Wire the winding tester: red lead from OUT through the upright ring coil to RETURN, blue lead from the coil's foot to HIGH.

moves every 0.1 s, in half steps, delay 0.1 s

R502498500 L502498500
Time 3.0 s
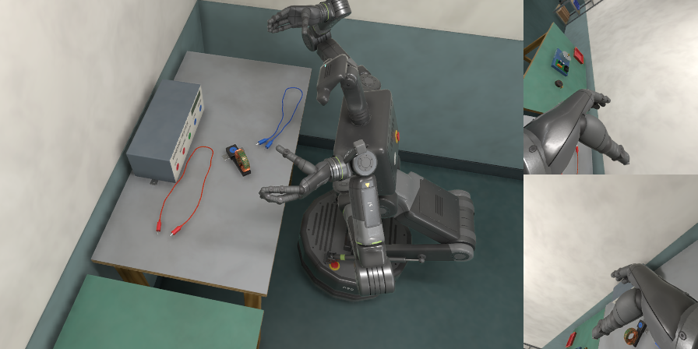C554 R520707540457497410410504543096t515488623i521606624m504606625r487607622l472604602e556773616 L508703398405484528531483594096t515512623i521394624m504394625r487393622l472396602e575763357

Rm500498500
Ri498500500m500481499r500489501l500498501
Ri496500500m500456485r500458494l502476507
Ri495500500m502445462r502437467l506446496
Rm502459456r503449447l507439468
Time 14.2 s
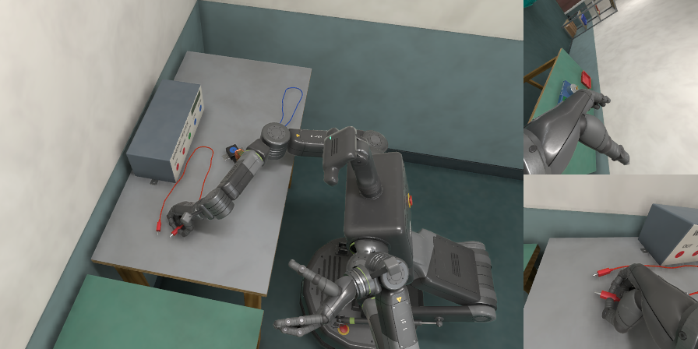C554 R434804410469589467427501569001t518534607i519557609m506544567r490540559l479539554e512768474 L514703323404484521523483596096t515512623i521394624m504394625r487393622l472396602e585762287

R498440532498514500500
R497436550494524500500m500501498r500501498l500501499
R499446560492532498500
R503462562492536498500
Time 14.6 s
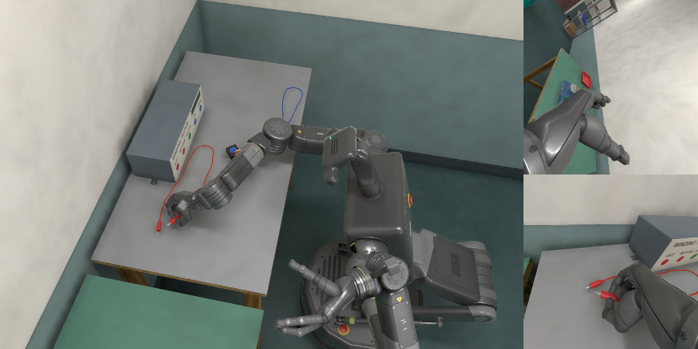C554 R433794416466588468434502575002t518534607i519557609m506544564r490541557l479540552e513763476 L514703323404484521523483596096t515512623i521394624m504394625r487393622l472396602e585762287

R507476558492536498500m500501499r499502499l500501499
R511482559492536498500e505478512
R513486557492534496500e507478514
R517490557492534498500
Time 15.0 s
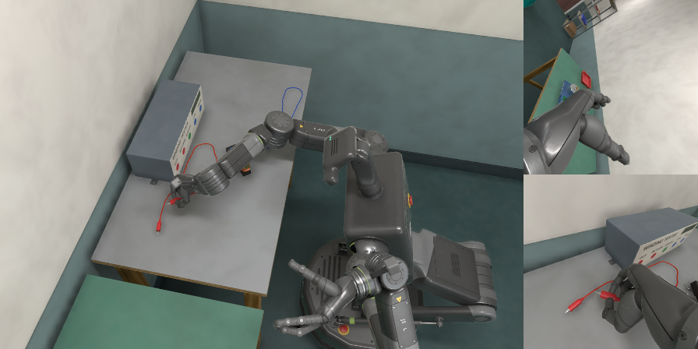C554 R434788430459587473460509591002t518534607i519557609m506545563r490543556l478542551e514757480 L514703323404484521523483596096t515512623i521394624m504394625r487393622l472396602e585762287

R517496557492536498500
R519498557492536496500
R521500555492536496500
R523504555492536498500e505488520
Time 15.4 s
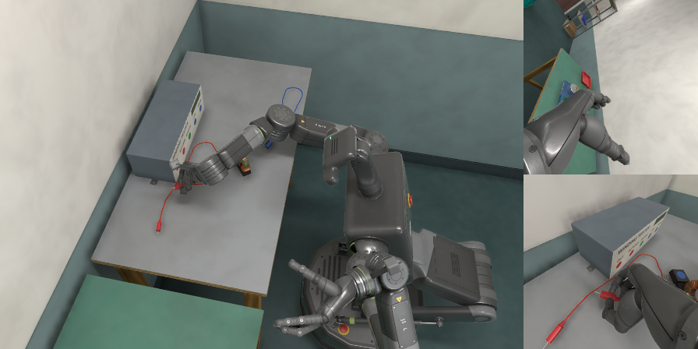C554 R437787443455587479485516598002t518534607i519557609m506545563r490543556l478542551e515757485 L514703323404484521523483596096t515512623i521394624m504394625r487393622l472396602e585762287

R525510557492536498500e509476523
R525512559494536496500e515474525
R521518561494534496500e511482523
R513524559492530498500e505500526
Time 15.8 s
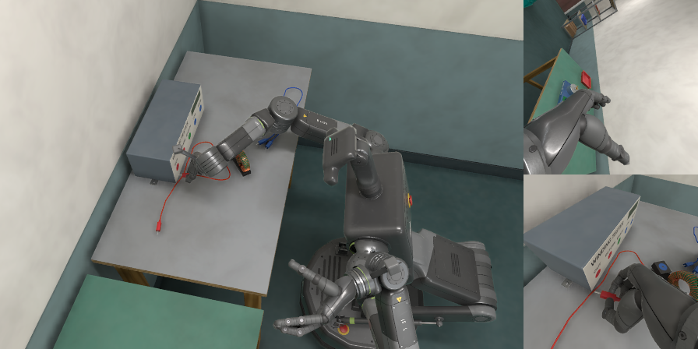C554 R441789454452587486509520598002t518534607i519557609m506545563r490543556l478542551e516753490 L514703323404484521523483596096t515512623i521394624m504394625r487393622l472396602e585762287

R498526544494520498500e499514516
R486522527
R487510511500502500500
R498500504
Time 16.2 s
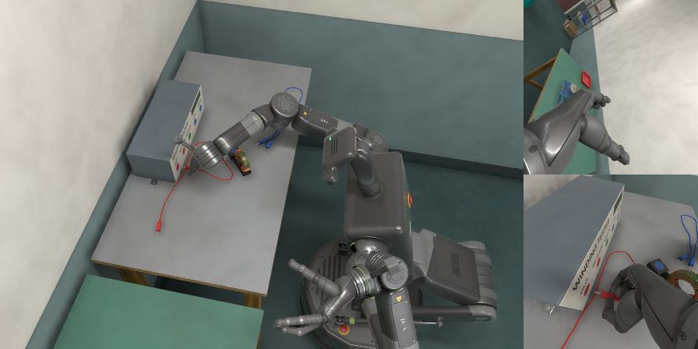C554 R441795463452587490524524594002t518534607i519557609m506545563r490543556l478542551e517754494 L514703323404484521523483596096t515512623i521394624m504394625r487393622l472396602e585763287

hold
hold
R502498502
R498498502
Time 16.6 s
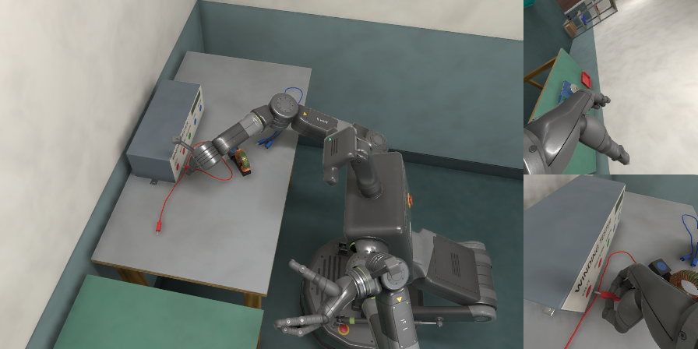C554 R440795463452587491524524594002t518534607i519557609m506545563r490543556l478542551e517754494 L515703323404484521523483596096t515512623i521394624m504394625r487393622l472396602e585763287

R494498502500498500500
R492498502
R494500502500498500500
R492498504
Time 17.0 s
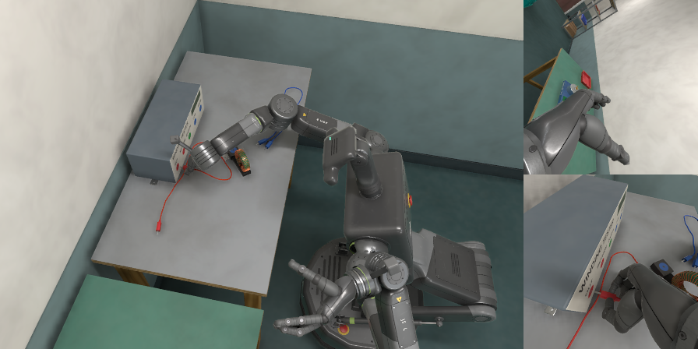C554 R439795464452587490524523594002t518534607i519557609m506545563r490543556l478542551e516755493 L514703323404484521523483596096t515512623i521394624m504394625r487393622l472396602e585763287

R492498504
R492498504
R490498503i504480484
R490498503
